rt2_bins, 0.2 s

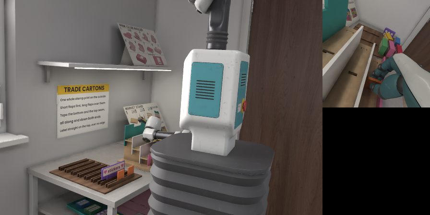R 445 -600 97, 25 -21 -94, -20 -97 16, 1, tips 15 39 124, 23 54 126, 6 55 125, -10 43 55, -22 41 51. Base. Camera -242 906 575, 40 -90 -15, -91 -41 6

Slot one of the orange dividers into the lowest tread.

0 128 128 128 128 128 128 247 127 117 132 129 136 130 128 134 130 128 128 128 128 128 128 128 128 128
